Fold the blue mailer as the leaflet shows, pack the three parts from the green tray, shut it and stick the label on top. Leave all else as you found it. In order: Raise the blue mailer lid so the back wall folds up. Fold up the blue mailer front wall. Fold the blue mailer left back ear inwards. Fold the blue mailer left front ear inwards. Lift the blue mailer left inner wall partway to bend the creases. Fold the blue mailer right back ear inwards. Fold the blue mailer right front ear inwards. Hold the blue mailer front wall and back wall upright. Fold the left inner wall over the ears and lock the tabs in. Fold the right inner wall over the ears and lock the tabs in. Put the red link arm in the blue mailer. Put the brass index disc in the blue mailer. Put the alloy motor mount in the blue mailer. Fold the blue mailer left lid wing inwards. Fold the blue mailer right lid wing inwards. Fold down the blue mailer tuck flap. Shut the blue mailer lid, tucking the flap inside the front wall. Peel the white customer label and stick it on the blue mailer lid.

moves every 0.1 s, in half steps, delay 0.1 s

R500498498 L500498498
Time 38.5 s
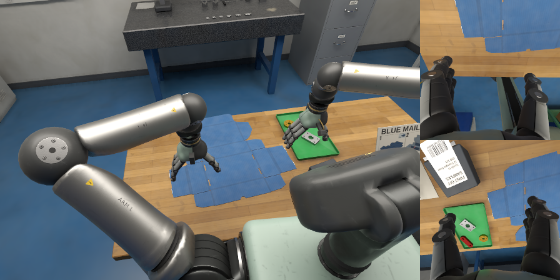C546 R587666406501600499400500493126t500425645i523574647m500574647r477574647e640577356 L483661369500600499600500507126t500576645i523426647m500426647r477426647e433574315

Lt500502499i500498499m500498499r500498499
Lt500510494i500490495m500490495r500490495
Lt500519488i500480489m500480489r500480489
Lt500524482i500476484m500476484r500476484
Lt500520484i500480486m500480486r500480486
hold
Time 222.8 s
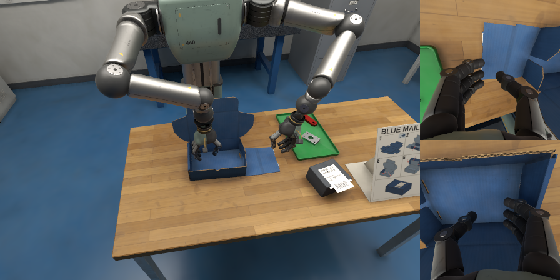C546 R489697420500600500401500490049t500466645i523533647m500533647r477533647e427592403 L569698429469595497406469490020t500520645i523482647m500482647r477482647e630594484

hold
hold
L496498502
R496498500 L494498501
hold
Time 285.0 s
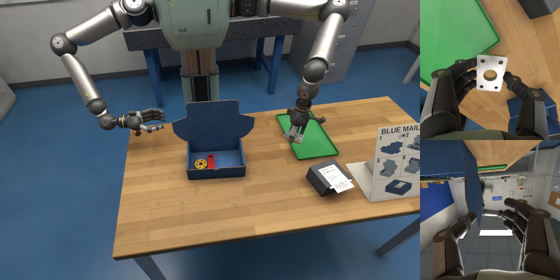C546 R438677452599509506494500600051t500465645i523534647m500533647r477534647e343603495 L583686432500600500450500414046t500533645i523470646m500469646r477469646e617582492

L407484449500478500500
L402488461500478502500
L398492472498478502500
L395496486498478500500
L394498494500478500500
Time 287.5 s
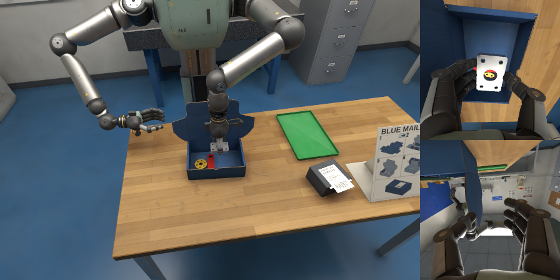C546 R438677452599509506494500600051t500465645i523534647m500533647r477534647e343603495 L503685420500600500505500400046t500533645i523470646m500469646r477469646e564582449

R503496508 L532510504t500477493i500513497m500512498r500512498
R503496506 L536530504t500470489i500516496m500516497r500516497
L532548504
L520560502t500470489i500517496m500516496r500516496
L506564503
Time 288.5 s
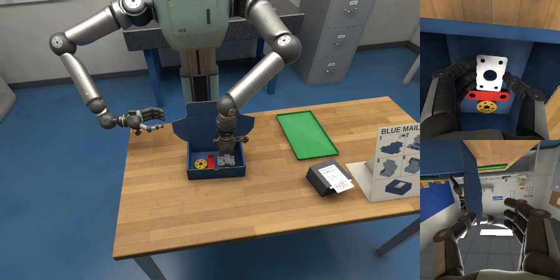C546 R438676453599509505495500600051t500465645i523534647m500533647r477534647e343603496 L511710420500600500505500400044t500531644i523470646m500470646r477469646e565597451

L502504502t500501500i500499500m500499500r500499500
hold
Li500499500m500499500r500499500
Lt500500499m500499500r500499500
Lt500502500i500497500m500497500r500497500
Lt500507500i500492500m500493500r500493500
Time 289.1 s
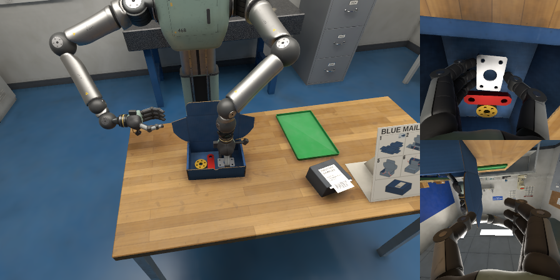C546 R438676453599509505494500600051t500465645i523534647m500533647r477534647e343603496 L511712420500600500505500400049t500534644i523468646m500468647r477467646e564599451

Lt500508500
Lt500506500i500495500r500496500
Lt500503500
hold
hold
L502502502
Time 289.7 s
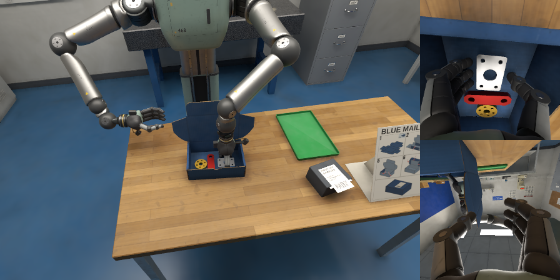C546 R438676453599509505494500600051t500465645i523534647m500533647r477534647e343603496 L511712420500600500505500400062t500541644i523461646m500461647r477461646e564599451

L502508502
L502510502
L502514502
L502514502r500499501
hold
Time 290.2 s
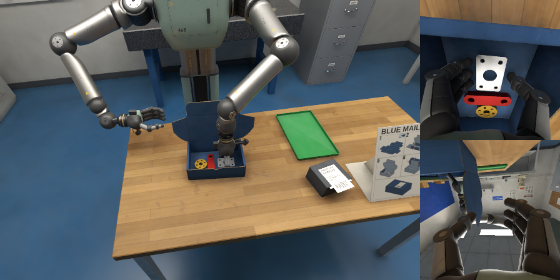C546 R438676453599509505494500600051t500465645i523534647m500533647r477534647e343603496 L511712420500600501505501400062t500541644i523461646m500461646r477461646e564599451

hold
Lm500500501
Lt500500501i500500501
R504498500
hold
R504498500 Lm500500501
Li500500501
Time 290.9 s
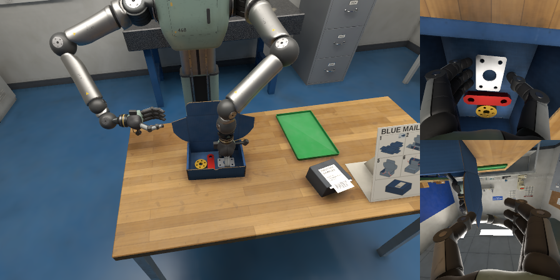C546 R438676453599509505494500600051t500465645i523534647m500533647r477534647e343603496 L511712420499600501505501400062t500541645i523461646m500460646r477461646e564599451

hold
Lt500501500
R510500501
R522500501
R536498502 Lr500499501
R548498501
R556498502
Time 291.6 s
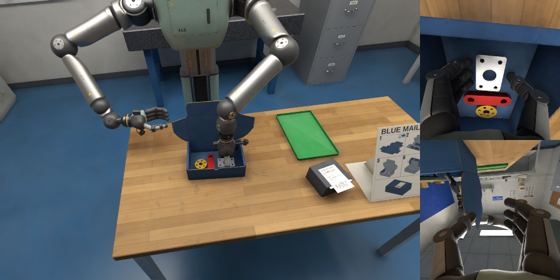C546 R444676453599509506494500600051t500465645i523534647m500533647r477534647e344604495 L511712420500600501505501400062t500541645i523461647m500461647r477461647e564599451

R554498504
R541498491
R522498466 Lt500502500
R507498453
R506498450
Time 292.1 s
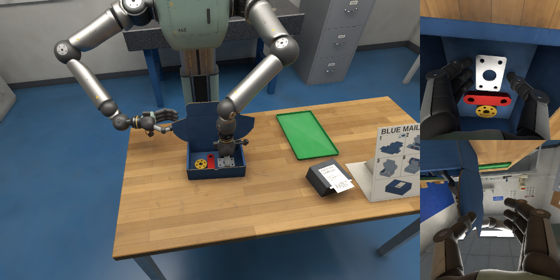C546 R454676449599509506494500600051t500465645i523534647m500533647r477534647e347609490 L511712420499600501505501400063t500541645i523461647m500461647r477461647e564599451

R511498453
R521498456
R530498463
R539498472i500499500m500499500r500499500 Lt500500499
R546498481 Lt500499500
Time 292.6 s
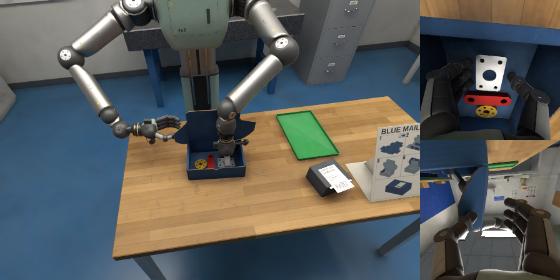C546 R458676437599509505494500600049t500467644i523534647m500533647r477534647e352612484 L511712420500600501505502400063t500542645i523461647m500461647r477461647e564599451

R551498490t500498501
R551498496t500501501i500496500m500496500r500496500 Lm500501500
R546498499t500503500i500498500m500497499r500498500
R540498505500500500500t500511498i500494499m500493499r500494499 Li500499500
R533500510t500521493i500488497m500488497r500488497 Li500499500
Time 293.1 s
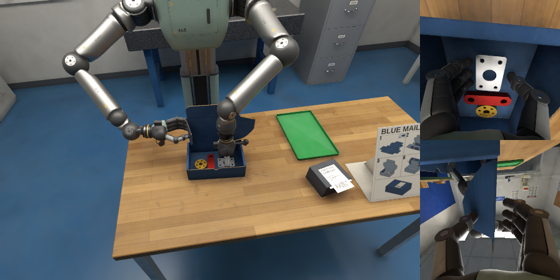C546 R470676434599509505495500600043t500469645i523531647m500530647r477531647e358616479 L511712420499600502505502400063t500541645i523461647m500461647r477461647e564599451

R527500511t500521493i500488497m500488497r500488497 Li500499500
R523500511t500520493i500488497m500488497r500488497 Li500500499
R521500508t500511497i500494499m500492498r500493499 Li500501500
R521498510t500511497i500491498m500489498r500490498e507500491 Li500500501
R519498512t500509498i500491499m500489498r500490499 Li500500501
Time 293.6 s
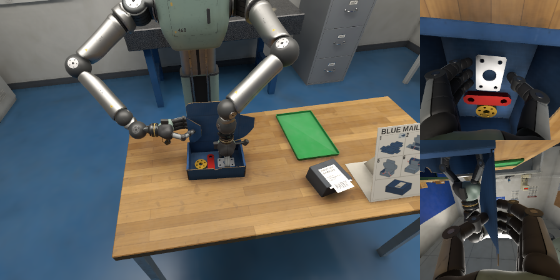C546 R476676436599509505495500600010t500490639i523518644m500518644r477518644e360618477 L511712420499600501505501400063t500541645i523461646m500460646r477461646e564599451

R517498512t500508498i500492499m500490498r500491498
R513498510t500508498i500492499m500491498r500492499
R513498508t500510497i500492498m500491498r500492498
Rt500511496i500492498m500490498r500491498
Rt500513495i500491497m500489497r500490497
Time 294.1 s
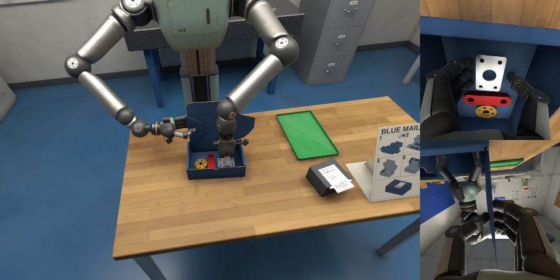C546 R477676438599509505495500600002t500493639i523512644m500512644r477512644e360618477 L511712420500600501505501400063t500541645i523461647m500460646r477460646e564599451

Rt500514494i500489496m500488496
Rt500513495 Lm500501501
Rt500511495i500490496m500489496r500491497
Rt500509496m500490496r500492497
R508498501t500506498i500493498m500493498r500494498 Lr500501501
R504498496t500502499i500498499m500498499r500498499
R501500494t500499500i500501500m500501500r500501500
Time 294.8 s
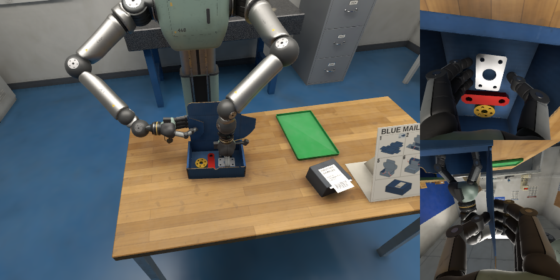C546 R478676438599509505495500600002t500493640i523513645m500512645r477512645e360618477 L511712420500600501505502400062t500541645i523461647m500461647r477460647e564599451

R497500492 Li500499500
R493498491t500501500m500499500 L502512504
R487498490t500501500m500499500 L502498504
R481500492t500499499i500500499m500500499r500501499 L502480504r500501500
R479500494t500494500i500504499m500504499r500506500 L500458502m500499500
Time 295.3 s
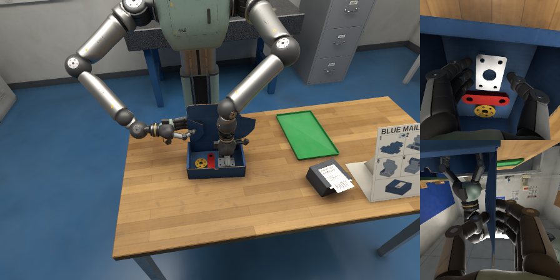C546 R476676436599509505495500600007t500490641i523516646m500515646r477514645e360618477 L511712420499600501505501400062t500541645i523460647m500462647r477460647e564599451

R478498496i500501499m500502499r500503500 L500436502i500501500m500499499e509460495
R478498498t500491501i500504500m500505500r500506501 L502414504e513446495
R478498498t500491502i500503501m500504500r500503501 L508400503500500502500
R474500495t500486503i500508501m500508501r500507501 L527398497499500512500
R470500495t500488503m500504501r500505501 L551412494499500524500t500498500i500502500m500502500r500502500
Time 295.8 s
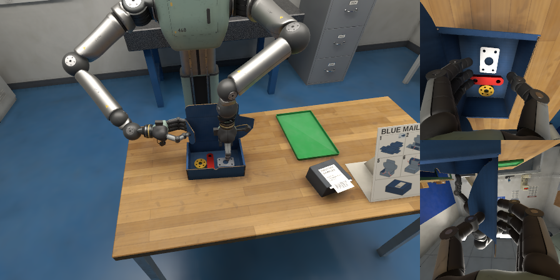C546 R469676434599509505495500600024t500480643i523522646m500521646r477520646e358616478 L512690420498600499505499400062t500541645i523461647m500461646r477461647e570587451

R464498496i500507501m500506501r500507501 L576438491500500534500t500495500i500505500m500505500r500505500
R454498495t500497501i500503501m500503501 L592460486499500544500
R450498494t500496500i500505500m500506500r500507500 L596474487497500546500t500492499i500504499m500504500r500504499
R448498496t500495500i500505500m500506500r500507500 L592480488497500546500t500499500i500501500m500501500r500501500
R442500497i500504500r500505500 L588484490499500546500t500495500i500503500m500503500r500503500
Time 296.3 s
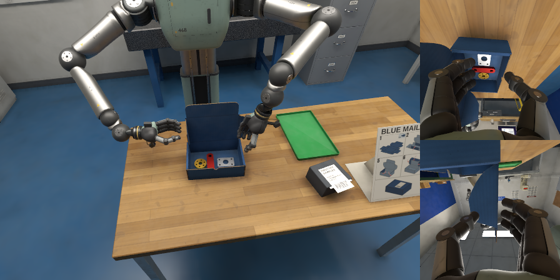C546 R457676432599509505495500600042t500470645i523530647m500529647r477529647e354613481 L533676416463593498506500400052t500535645i523466646m500465647r477466646e601583471

R444498494496500504500i500502500 L581486493497502546500t500501500i500500501m500501500r500500501
R467492474478496520500t500498500 L572490500497500546500r500499500
R491484453462492536500 L565494509497500546500i500499500r500499500
R502480446455488541500 L556498517497500546500
R504482448455486543500 L550502522497500546500
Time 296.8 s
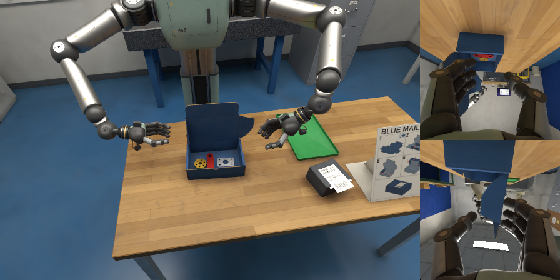C546 R448674425596528505489518598049t500466645i523533647m500533647r477533647e351604480 L553673415427568496505500400051t500535645i523466647m500466647r477466647e614588488

R508482449455482543500 L543504531497500546500
R511484453457478543500 L533504542497500546500
R521488460461474544500 L523508559497500544500
R534490468463470544500e554446434 L513508576497500542500
R553496478463468544500e568446429 L496508592498500534500
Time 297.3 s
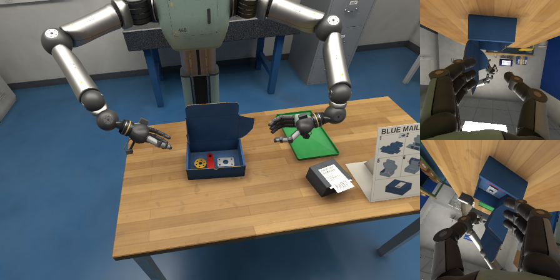C546 R451672411575566504457544578049t500466645i523533647m500533647r477533647e357589468 L563674427405531495505500400051t500536645i523466647m500466647r477466647e617598496

R570502490465466542500e583448425 L480508602499500524500
R588508506469462543500 L472508607498500518500
R601514516473460543500 L470508601498500516500
R611516519477458542500 L472506585501500512500
R611516519479456542500 L481504560501500508500
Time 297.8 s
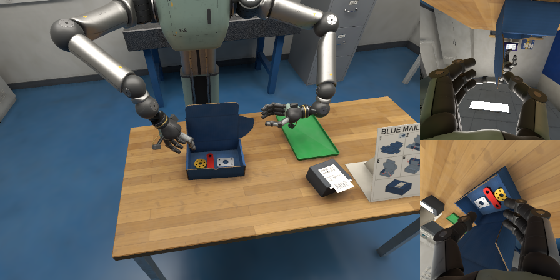C546 R473675411542591503417537542049t500466645i523533647m500533647r477533647e382575448 L557676454401512494506500400051t500536645i523466647m500466647r477466647e622603516

R608516520483454542500 L490502531500502504500
R606522522487454543500e703494481
R595538529492460537500e687522501
R579552535495468530500 L496498502500500500500
R541554533496482516500
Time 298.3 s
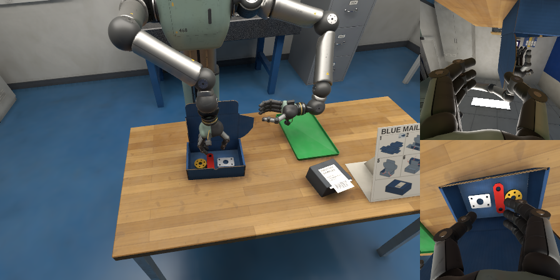C546 R500683416504600501400504500049t500466645i523533647m500533647r477533647e432572439 L556676459401509495505500400051t500536645i523466647m500466647r477466647e623602520

R509548527
R492526513
R493508505500500500500
hold
hold
